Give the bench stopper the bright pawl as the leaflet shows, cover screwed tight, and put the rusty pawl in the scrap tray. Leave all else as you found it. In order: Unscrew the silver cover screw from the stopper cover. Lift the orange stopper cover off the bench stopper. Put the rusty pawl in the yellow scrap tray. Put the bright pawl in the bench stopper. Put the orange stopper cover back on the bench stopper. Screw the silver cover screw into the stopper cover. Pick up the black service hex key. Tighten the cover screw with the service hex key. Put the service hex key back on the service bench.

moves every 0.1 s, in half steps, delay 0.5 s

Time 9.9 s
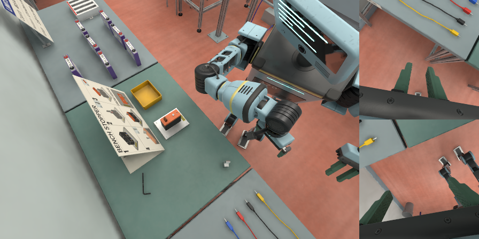C564 R587661302520598496456512589110e527631359 L637661270474589462417500556029e718649279

R501506498501502508500
R500504500501502506500
R500500500
hold
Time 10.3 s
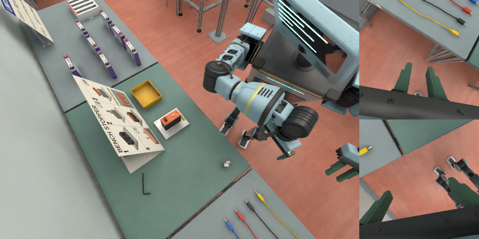C564 R589665301505600500460502592110e534626356 L637661270474589462417500556029e718649279

hold
hold
B501497499
B503492497
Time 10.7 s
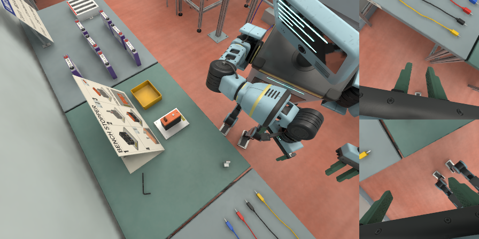C564 R589666301500600500462500592110e536624355 L637661270474589462417500556029e718649278

B505488495
B506484493
B507481491
B508478490
B509474489
B510471488
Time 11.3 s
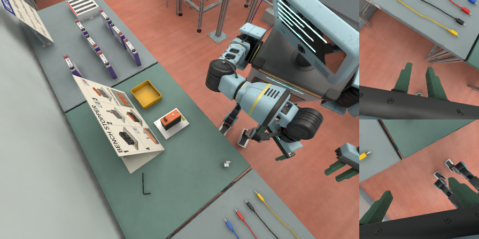C564 R586666302500600500462500592110e532624357 L634661270473589462418499557029e714649279

B511469487
B512467486
B513465485
B513464484
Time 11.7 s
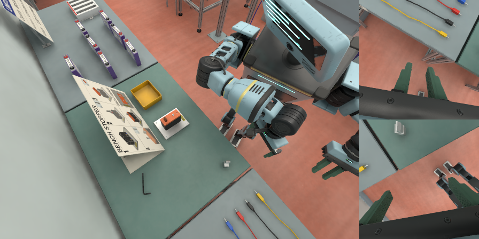C564 R574666305500600500465500594110e521624363 L621661272472589463419500559029e700649279

B514463483
B514462483
B514462484
B513462484
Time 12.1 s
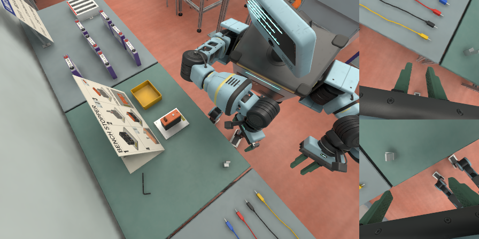C564 R556666312500600500468500595110e504624371 L601661277471589464422500562029e680649280

B513463484
B513465485
B512467486
B511469486
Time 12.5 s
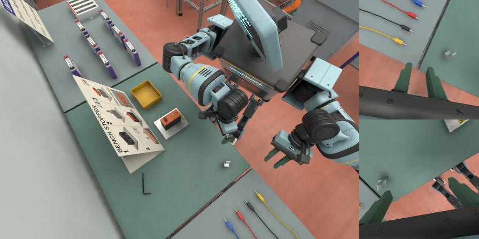C564 R531666321500600500474500597110e486624382 L574661284469589466425500567029e656649282

B510471487
B510473489
B509477490
B507481491
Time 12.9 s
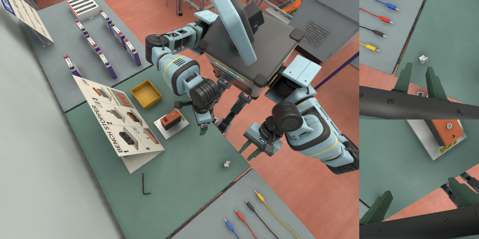C564 R511666331500600500479500598110e468624394 L552661291468589467429500570029e634649286

B506484493
B504488495
B503492497
B502496498
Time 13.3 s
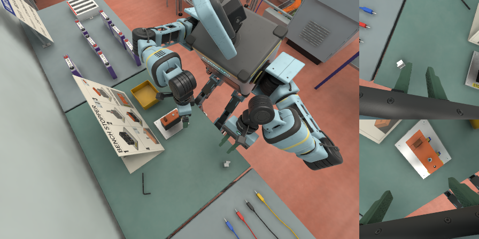C564 R496666338500600500482500598110e456624403 L536661298466589468431500573029e618649289

hold
hold
hold
hold
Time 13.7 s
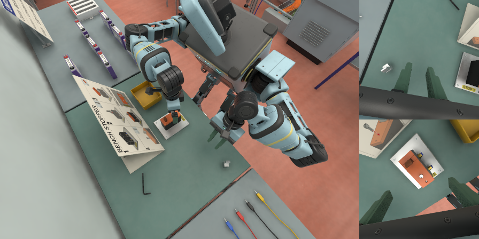C564 R489666342500600500484500599110e450624407 L529661301466589469432500574029e610649291

hold
hold
R500500500500500500479
R500502500
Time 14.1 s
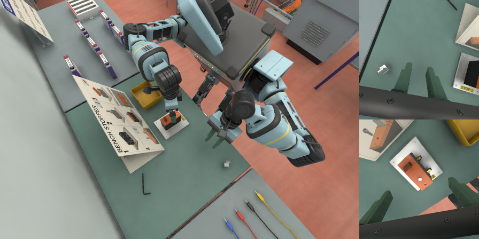C564 R489666342500600500484500599110e450624407 L528661301466589469433500574029e609649290

R500504500500500500462
R500508500
R502512501500500500470
R502514501
R502514501500500500472
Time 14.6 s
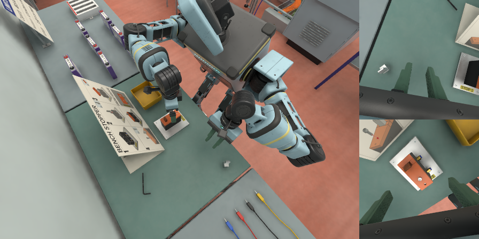C564 R489666342500600500484500599099e450624407 L528661301466589469433500574029e609649290

R502514501
R502514501500500500486
R500518500
R500522500
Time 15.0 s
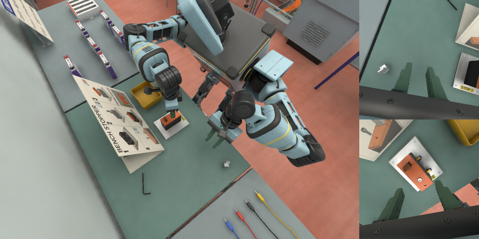C564 R489668342500600500484500599048e449625407 L528661301466589469433500574029e609649290

R500526500
R502530501
R500530500
R500526500
